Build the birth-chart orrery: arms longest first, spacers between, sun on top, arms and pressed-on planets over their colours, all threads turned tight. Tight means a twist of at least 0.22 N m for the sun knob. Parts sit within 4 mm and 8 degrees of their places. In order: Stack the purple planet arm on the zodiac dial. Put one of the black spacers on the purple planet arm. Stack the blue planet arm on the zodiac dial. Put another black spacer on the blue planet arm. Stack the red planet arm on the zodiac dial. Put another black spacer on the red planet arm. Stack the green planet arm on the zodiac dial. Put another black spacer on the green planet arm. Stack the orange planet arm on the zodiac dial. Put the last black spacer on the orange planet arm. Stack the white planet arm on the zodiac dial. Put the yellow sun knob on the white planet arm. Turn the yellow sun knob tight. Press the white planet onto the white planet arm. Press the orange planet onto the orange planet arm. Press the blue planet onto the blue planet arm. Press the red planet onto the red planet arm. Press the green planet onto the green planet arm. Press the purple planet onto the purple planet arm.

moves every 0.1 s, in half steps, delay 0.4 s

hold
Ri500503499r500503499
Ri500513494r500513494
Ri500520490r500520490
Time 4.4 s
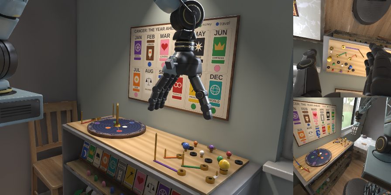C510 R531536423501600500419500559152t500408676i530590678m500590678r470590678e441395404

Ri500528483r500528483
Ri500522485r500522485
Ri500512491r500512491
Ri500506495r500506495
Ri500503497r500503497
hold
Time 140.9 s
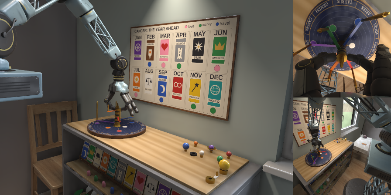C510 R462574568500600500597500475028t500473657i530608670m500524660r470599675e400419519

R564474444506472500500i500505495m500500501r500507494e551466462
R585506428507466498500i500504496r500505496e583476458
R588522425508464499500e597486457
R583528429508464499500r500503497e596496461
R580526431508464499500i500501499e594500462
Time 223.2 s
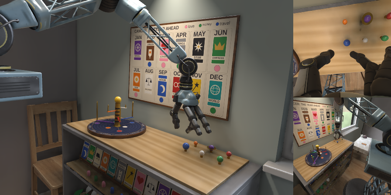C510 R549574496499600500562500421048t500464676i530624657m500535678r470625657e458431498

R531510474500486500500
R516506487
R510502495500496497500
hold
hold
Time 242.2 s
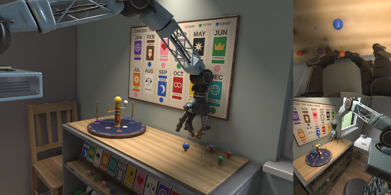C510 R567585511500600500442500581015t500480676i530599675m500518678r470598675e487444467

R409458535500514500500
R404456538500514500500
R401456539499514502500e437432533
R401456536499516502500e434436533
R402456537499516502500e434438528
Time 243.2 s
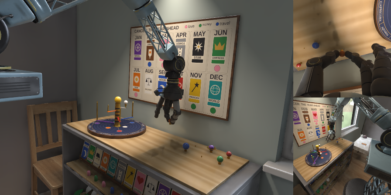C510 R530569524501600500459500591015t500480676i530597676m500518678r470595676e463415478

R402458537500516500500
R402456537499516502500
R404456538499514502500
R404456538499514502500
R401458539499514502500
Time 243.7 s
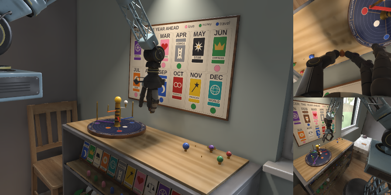C510 R508559533500600501470499595015t500480676i530597676m500518678r470595676e448404482

R401458539499514502500
R404456538500514500500
R405456537500516500500
R402458537502516501500
R402470537500514503500
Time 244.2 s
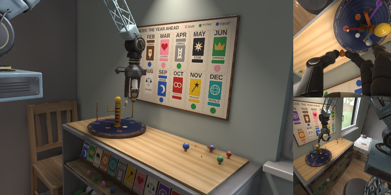C510 R480547544500600500484500599015t500480676i530597676m500518678r470595676e426392484

R412488535499512502500
R438522526499510502500
R468552512
R492556503
R500538500e503518524
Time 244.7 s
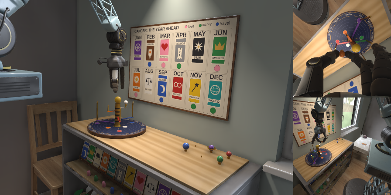C510 R455538553500600501497499600015t500480676i530597676m500518678r470595676e410386485

R500520500e498510514
R498510499e499506507
R501506498e502502501
Re501500498
hold
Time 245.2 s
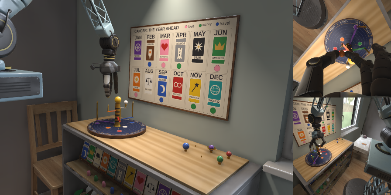C510 R449547556500600500501500600015t500480676i530597676m500518678r470595676e410390490

hold
hold
hold
hold
R499518502t500516493i500501499m500476489r500503498
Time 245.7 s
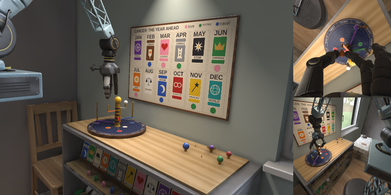C510 R449548556500600500501500600015t500480676i530597676m500518678r470595676e410391491

R500534503t500524489m500465481
R502540501t500525488i500500499m500463480r500501499
R502532501t500526488i500499500m500462479
R500522500i500498501m500461479r500498501
R500514500501500498500m500461478
R500508500
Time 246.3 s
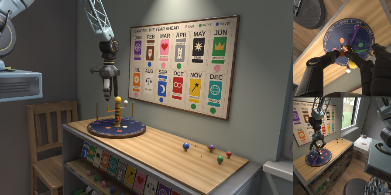C510 R449554556500600500501500600013t500481675i530597675m500517677r470597675e411394494

R500506497
R501506498
R500504500
hold
hold
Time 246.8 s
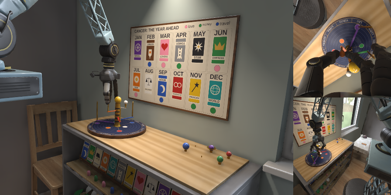C510 R449557556500600501501499600013t500481675i530595676m500517677r470595676e412396496

hold
R500502500
R500504500
R500508500
R500510500
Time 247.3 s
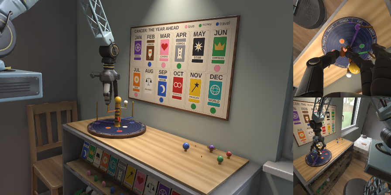C510 R449558556500600501501499600013t500481675i530595676m500517677r470595676e412396496

R500514500
R500518500
hold
Rt500527487m500461479
hold
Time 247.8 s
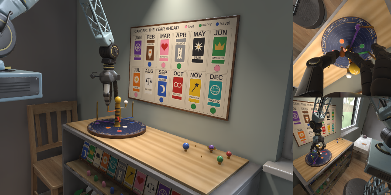C510 R449559556500600501501499600013t500481675i530595676m500517677r470595676e413397497

hold
R500508500
R500502500
R500498500
R500494500
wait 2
Rt500521491m500469485
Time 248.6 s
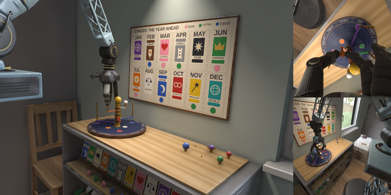C510 R449559556500600501501499600013t500481675i530595676m500517677r470595676e413397497

Rt500507497m500489496
Rt500499500m500500501
Rm500501500
hold
R500494500t500500499m500500499
R500472500t500498499m500502499
R501446498t500493500i500510495m500507500r500510495
R516430487t500489500i500517491m500510500r500517491
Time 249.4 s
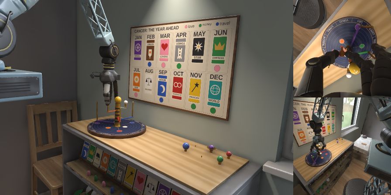C510 R449558556500600501501499600018t500478676i530595676m500519678r470595676e413396496

R538438474i500517490m500509501r500517490
R566472460t500494500i500516489r500516489
R586508450i500514490r500513490
R595530445i500511492r500510492
R596536443i500506495r500506495
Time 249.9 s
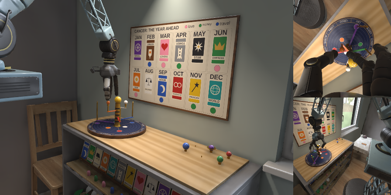C510 R451547555500600501500499600032t500471676i530607670m500527678r470607670e411390489

R596536440i500502498
R595536442i500502498r500502499
R595534442
R594536443e560528491
R595534442
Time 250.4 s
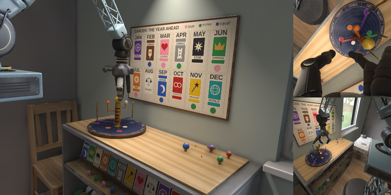C510 R473551542500600500500500600039t500467676i530623659m500530678r470623658e426393485

R594536443
R595536442
R595536442
R595534442
R594534443
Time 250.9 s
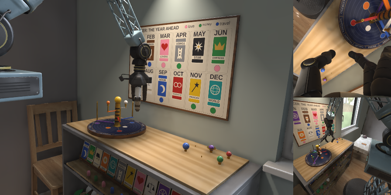C510 R498559527500600500500500600039t500467676i530623659m500530678r470625657e443400482

R595536442
R595536442
R594534443
R592534445
R584532448e549548479
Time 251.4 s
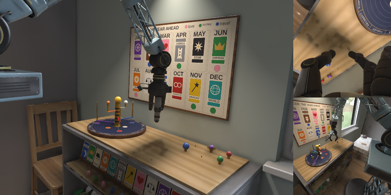C510 R522569513500600500500500600039t500467676i530623659m500530678r470625657e461411475

R573528455e541542483
R553518469e529530485
R533510481e518518489
R515506489e510510495
R508502497e504504498
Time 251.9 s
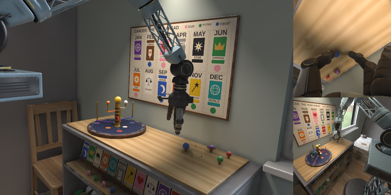C510 R545577499500600500501500600039t500467676i530623659m500530678r470625657e475423468

R504502498e501502498
Re500502500
hold
hold
hold
